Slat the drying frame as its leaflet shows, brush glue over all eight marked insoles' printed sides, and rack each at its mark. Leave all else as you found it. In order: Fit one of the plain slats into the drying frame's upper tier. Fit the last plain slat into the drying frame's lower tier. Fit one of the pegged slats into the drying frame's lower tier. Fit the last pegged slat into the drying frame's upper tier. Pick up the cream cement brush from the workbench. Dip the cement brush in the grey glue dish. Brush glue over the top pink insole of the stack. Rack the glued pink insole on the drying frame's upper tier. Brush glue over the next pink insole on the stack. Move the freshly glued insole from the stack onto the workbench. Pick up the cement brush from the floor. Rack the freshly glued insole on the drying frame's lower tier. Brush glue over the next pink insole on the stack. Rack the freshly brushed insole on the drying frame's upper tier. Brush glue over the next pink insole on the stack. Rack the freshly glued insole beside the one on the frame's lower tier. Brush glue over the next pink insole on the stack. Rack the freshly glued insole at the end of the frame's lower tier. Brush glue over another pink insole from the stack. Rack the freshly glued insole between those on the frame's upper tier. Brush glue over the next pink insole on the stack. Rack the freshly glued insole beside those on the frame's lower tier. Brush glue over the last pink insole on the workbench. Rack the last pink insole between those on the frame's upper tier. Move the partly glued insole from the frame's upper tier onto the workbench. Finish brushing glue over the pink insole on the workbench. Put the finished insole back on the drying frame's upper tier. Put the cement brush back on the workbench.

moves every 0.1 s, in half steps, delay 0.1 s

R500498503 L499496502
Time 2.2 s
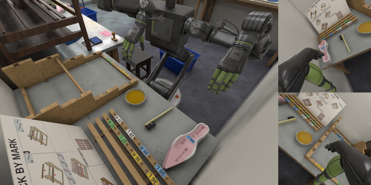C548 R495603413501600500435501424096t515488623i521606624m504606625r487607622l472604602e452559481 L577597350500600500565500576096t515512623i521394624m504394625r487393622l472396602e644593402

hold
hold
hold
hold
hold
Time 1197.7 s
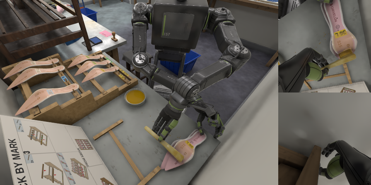C548 R573643315473521406596494471040t514519624i523574626m506575625r490540566l478539560e501612406 L515629307444546431480412458003t514459622i522443626m504438625r486438623l472435610e597583371

L492500509500500500500
L519496469
L533496450502500504500
L534496452502500504500
L518498476
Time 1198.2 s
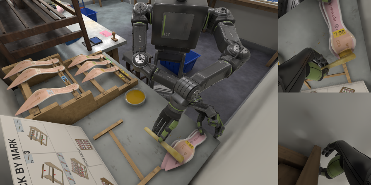C548 R573643315473521406596494471040t514519624i523574626m506575625r490540566l478539560e501612407 L519629301443546432481412457003t514459622i522443626m504438625r486438623l472435610e597583371

L500498500
L492498512
L492500512
L497500503
L502498494
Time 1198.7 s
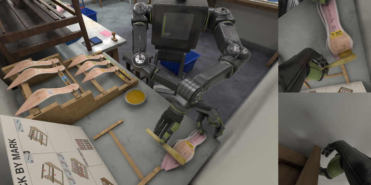C548 R573643315473521406596494471040t514519624i523574626m506575625r490540566l478539560e501612406 L519629301443546431481412457003t514459622i522443626m504438625r486438623l472435610e597583371

L506498490
hold
L488500516
L473502540497500500500
Rt512499501 L465504549
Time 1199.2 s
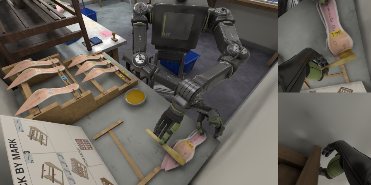C548 R573643315473521406596494471040t514519624i523574626m506575625r490540566l478539560e501612406 L517629304443545431481411458003t514459622i522443626m504438625r486438623l472435610e597583371

L468504546498502499500
L478502531
hold
hold
L500498500
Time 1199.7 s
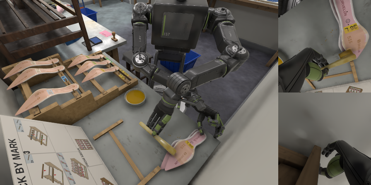C548 R573643315473521406596494471040t514520625i523574626m506575625r490540566l478539560e501612406 L512629310443545431480411459003t514459622i522443626m504438625r486438623l472435610e596584371

hold
L505500488
Rt511499500 L512504468497500503500
L512510452495500503500
L512512447493500505500
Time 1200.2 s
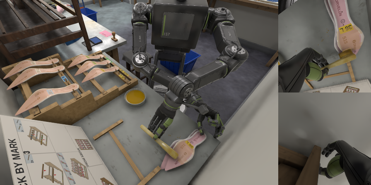C548 R573643315473521406596494471040t514520625i523574626m506575625r490540566l478539560e501612407 L514631304442543430480410461003t514459622i522443626m504438625r486437623l472435610e595584372

Rt511499500 L502510467496500505500
L489506501497500503500
L479502524
L477500530
Rt511499500 L483500522
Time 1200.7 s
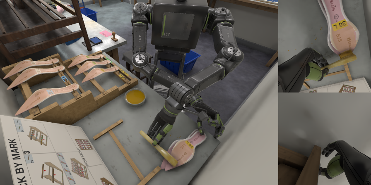C548 R573643315473521406596494471040t514519624i523574626m506575625r490540566l478539560e501612406 L511632303441540430482409463003t514459623i522443626m504438625r486437623l472435610e593586372

L495500506
L505498494
L508498491
hold
L497500503
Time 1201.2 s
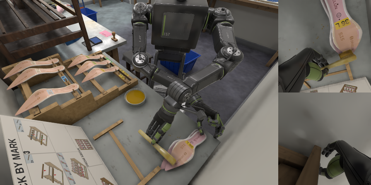C548 R573643315473521406596494471040t514519624i523574626m506575625r490540566l478539560e501612406 L511632302441540430482409463003t514459623i522443626m504438625r486437623l472435610e593586372

L494500510
L491500513
Lm500501500
L500498500m500502500
L505498494m500503500
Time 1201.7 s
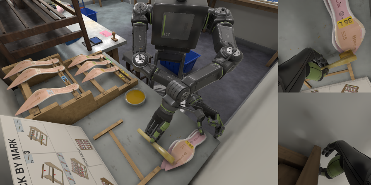C548 R573643315473521406596494471040t514519624i523574626m506575625r490540566l478539560e501612406 L510632304441540430482409463003t514459623i522443626m504439625r486437623l472435610e592586372

L508498491m500503500
Lm500503499
L500498503
Rt512499500 L494498510
L491498513
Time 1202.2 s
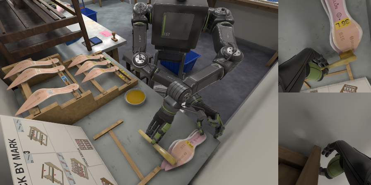C548 R573643315473521406596494471040t514519624i523574626m506575625r490540566l478539560e501612406 L511632303441540430482409463003t514459623i522443626m504439626r486437623l472435610e592586372

L496498505
L506500487
L515500473499500502500
L519500472
L509500481
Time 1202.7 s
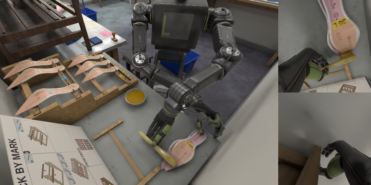C548 R573643315473521406596494471040t514520624i523574626m506575625r490540566l478539560e501612406 L513632299441539429482408464003t514459623i522443626m504439626r486437623l472435610e592586372

L487504499
L474506512
L470506513
L479504506
L494502495500500500500
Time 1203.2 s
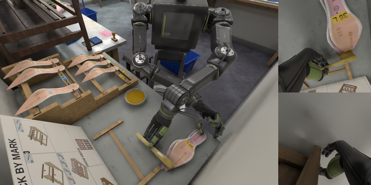C548 R573643315473521406596494471040t514520624i523574626m506575625r490540566l478539560e501612406 L507634300441539429482408464003t514459623i522443625m504439626r486437623l472435610e586586374

L506500487
L510500485500500500500
Rt512498501
L499498504
L491498513
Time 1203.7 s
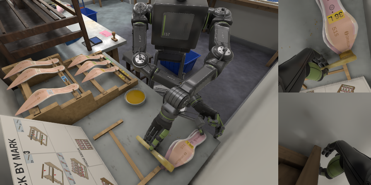C548 R573643315473521406596494471040t514519624i523574626m506575625r490540566l478539560e501612406 L508634298441539429482408464003t514459623i522443625m504439626r486437623l472435610e584586375

L488498516
L491500513
L496500507
hold
hold
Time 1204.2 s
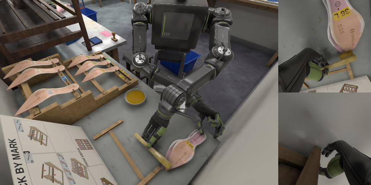C548 R573643315473521406596494471040t514519625i523574626m506575625r490540566l478539560e501612407 L506634300441539429482408464003t514459623i522443625m504439626r486437623l472435610e584586375

hold
hold
L504498495
L508498488
Rt511499500 L510498485
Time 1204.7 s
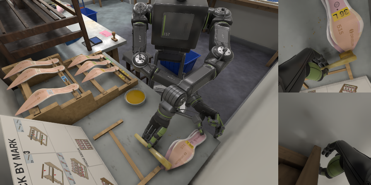C548 R573643315473521406596494471040t514519625i523574626m506575625r490540566l478539560e501612407 L507634299441539429482408464003t514459623i522443625m504439626r486437623l472435610e584586375

L509498487
L501498498
Rt511498500 L492500512
L490500515
L491500513
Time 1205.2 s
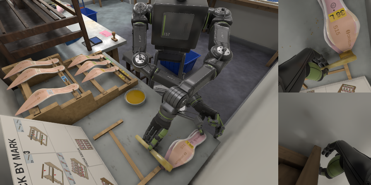C548 R573643315473521406596494471040t514519624i523574626m506575625r490540566l478539560e501612407 L507635299441539429482408464003t514459623i522443625m504439626r486437623l472435610e583586375

L496498505
L504498493
L509498487
L509496487
L505474491
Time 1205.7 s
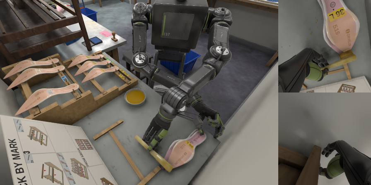C548 R573643315473521406596494471040t514519624i523574626m506575625r490540566l478539560e501612407 L508634297441539429482408464003t514459623i522443626m504439626r486438623l472435610e582586375

L501452498
Rt512499500 L510448504499492504500m500499500
L518452507498482509500m500498500r500502499
L526460510498474514500m501497500
L530464511496468517500t503482492i498515494m500499500
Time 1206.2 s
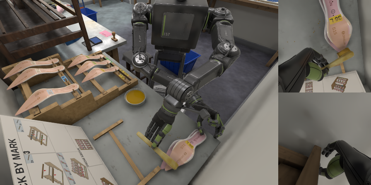C548 R573643315473521406596494471040t514519624i523574626m506575625r490540566l478539560e501612406 L512622297448535422492407464004t515459623i522442626m504438625r486440622l472435610e591581372

L530474511496468517500
L528482511497468519500m500501500
L526488510497466519500
L526490510497466516500
L526492510497466516500
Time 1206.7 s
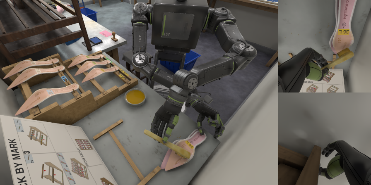C548 R573643315473521406596494471040t514519624i523574626m506575625r490540566l478539560e501612406 L520617299469524408519407470003t515459622i521442626m504439625r486440622l472435610e603581370

L526492510497468519500
L525492508497468519500
L525490508496466517500
L525490508496466517500
L525492508496466517500
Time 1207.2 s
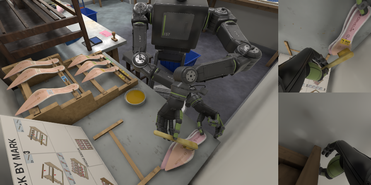C548 R573643315473521406596494471041t514519624i523574626m506575625r490540566l478539560e501612406 L528615301496517402543411483003t515459622i521442626m504439625r486440622l472435610e608583370

L526492507496466517500
L526492507496466517500
L524490505496466517500
L524490505497466519500
Rt512500501 L523490507497468519500
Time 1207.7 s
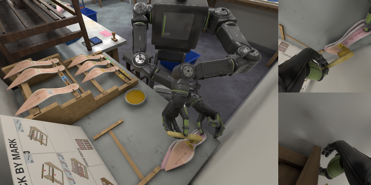C548 R573643315473521406596494471041t514519624i523574626m506575625r490540566l478539560e501612406 L537613302524515404561421503003t515459622i521442626m504439625r486440622l472435610e609586370

L526494507497468516500
L529500507497466516500e497504500
L526508507496468517500
L522510506497474513500
L517512504498482509500
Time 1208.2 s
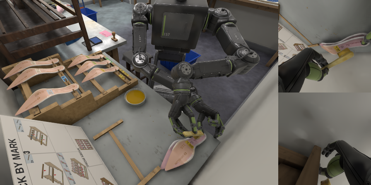C548 R573643315473521406596494471040t514519625i523574626m506575625r490540566l478539560e501612406 L545614304548518414569431524003t515459622i521442626m504439625r486440622l472435610e609588371

hold
L503500503
Rt512500500
L500498500500498500500
hold
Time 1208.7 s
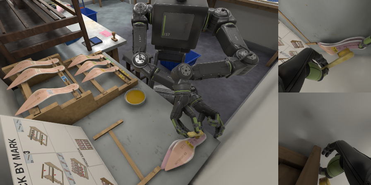C548 R573643315473521406596494471040t514519625i523574626m506575625r490540566l478539560e501612406 L546615304551519416569433527003t515459622i521442626m504439625r486440622l472435610e609589371

Rt512500500
Rt512499499
hold
hold
hold
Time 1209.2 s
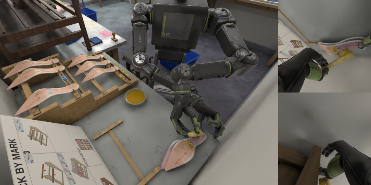C548 R573643315473521406596494471040t514519624i523574626m506575625r490540566l478539560e501612406 L546615304551519416569433527003t515459622i521442626m504439625r486440622l472435610e609589371

hold
hold
hold
hold
Rt512500501
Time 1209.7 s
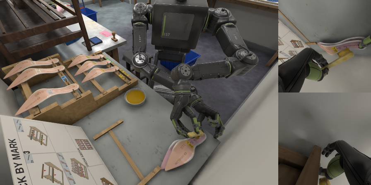C548 R573643315473521406596494471041t514519624i523574626m506575625r490540566l478539560e501612406 L546615304551519416569433527003t515459622i521442626m504439625r486440622l472435610e609589371

hold
hold
hold
hold
hold
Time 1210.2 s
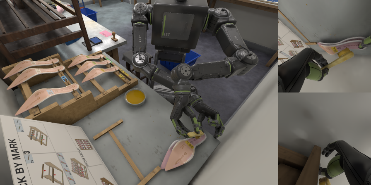C548 R573643315473521406596494471040t514519624i523574626m506575625r490540566l478539560e501612406 L546615304551519416569433527003t515459622i521442626m504439625r486440622l472435610e609589371

hold
hold
hold
hold
hold
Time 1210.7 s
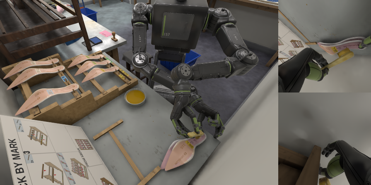C548 R573643315473521406596494471040t514519624i523574626m506575625r490540566l478539560e501612406 L546615304551519416569433527003t515459622i521442626m504439625r486440622l472435610e609589371

hold
hold
Rt512500500
hold
hold
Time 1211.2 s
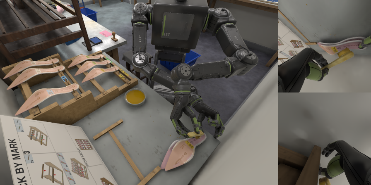C548 R573643315473521406596494471040t514519624i523574626m506575625r490540566l478539560e501612406 L546615304551519416569433527003t515459622i521442626m504439625r486440622l472435610e609589371

L496510505500494497500
L492520506498488496500e470496501
L487524499498490496500e466490499
L482518490e470492501
L468508482e460490503
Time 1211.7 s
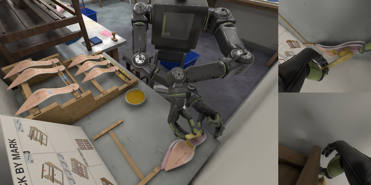C548 R573643315473521406596494471040t514520624i523574626m506575625r490540566l478539560e501612406 L544620304557516420565431532003t514459622i521442626m504439625r486439622l472435610e602588371

L454488473e448474505
L450476469m499501500e440472508
L457476473r501505498
L493492496m499502499
L528506522m500503499
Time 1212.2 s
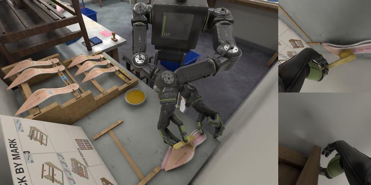C548 R573643315473521406596494471039t514520624i523574626m506575625r490540566l478539560e501612406 L535616298557516419565431532003t514459622i521442626m503439626r486438623l472435610e590583372

Rt511499500 L550518533
L546518529m501503499
L510506506
L469492481
L450480469
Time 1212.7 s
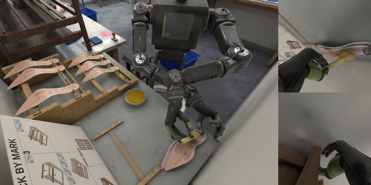C548 R573643315473521406596494471041t514519624i523574626m506575625r490540566l478539560e501612406 L540618301557517419565431532003t514459622i521443626m504440625r486438622l472435610e597585371

L454478473
L491490498
L530506523
L552518532
Rt511498500 L547518528
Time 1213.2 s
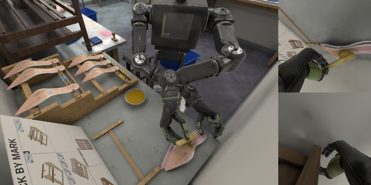C548 R573643315473521406596494471040t514520624i523574626m506575625r490540566l478539560e501612406 L540618301557517419566431532003t514459622i521442626m504440625r486439622l472435610e598585371

L508506507
L466490481
Rt512500500 L450480469
L453474472
L479470487
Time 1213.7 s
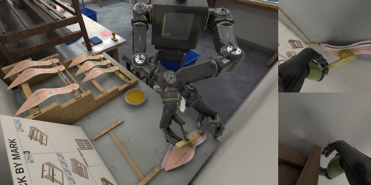C548 R573643315473521406596494471040t514520624i523574626m506575625r490540566l478539560e501612406 L534616297557516420565431532003t514459622i521443626m504440625r486438622l472435610e590584373

L509472505
L538490514
L555510516e566504488
L562522517e572504491
Rt512499501 L556524515e561508494
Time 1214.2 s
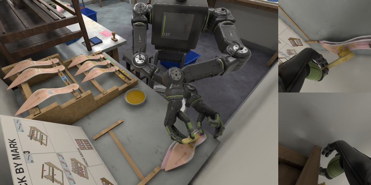C548 R573643315473521406596494471040t514519624i523574626m506575625r490540566l478539560e501612406 L544615300556516419566432532003t515459623i521442626m504440625r486440622l472435610e602583370

L527524505
L497522492
L467506480
Rt512500500 L451488474
L448476471
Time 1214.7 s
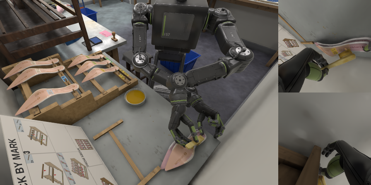C548 R573643315473521406596494471040t514519625i523574626m506575625r490540566l478539560e501612406 L542619297557516419565431532003t514459623i521443626m504440625r486438622l472435610e598584371

L457476473
L493490496
L528506522
L550518533
L549520532
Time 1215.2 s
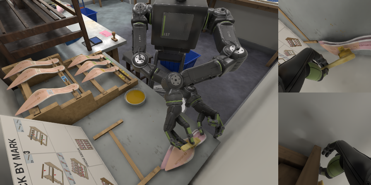C548 R573643315473521406596494471040t514520624i523574626m506575625r490540566l478539560e501612406 L543618297557517419565431532003t514459623i521442626m504440625r486439622l472435610e599584371

L531512519
hold
R496508502
hold
hold
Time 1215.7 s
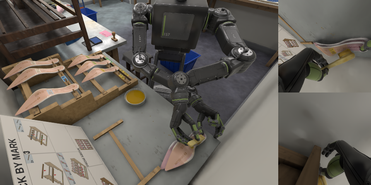C548 R573643315473521406596494471040t514519624i523574626m506575625r490540566l478539560e501612406 L547620300557517419565431532003t514459623i521443626m504440625r486439622l472435610e604585370

L478492489
L457486473
L448480468
L456478472
Rt512500500 L491490498
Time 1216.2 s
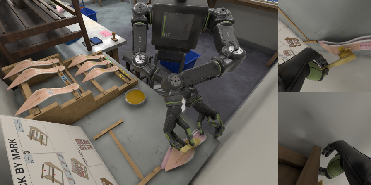C548 R573643315473521406596494471040t514519624i523574626m506575625r490540566l478539560e501612406 L538616293557516420565431532003t514459623i521443626m504440625r486438622l472435610e591583372

L530506523
L550518533
L546520529
L509506505
L469490481
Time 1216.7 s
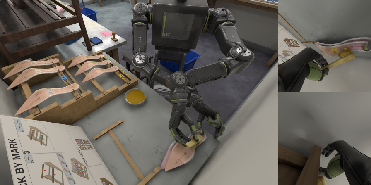C548 R573643315473521406596494471041t514519624i523574626m506575625r490540566l478539560e501612406 L545619298557517419566431532003t514459623i521443626m504440625r486439622l472435610e602586371

L447480470
L453476472
L479470487
Rt511499500 L505468504
L512470508
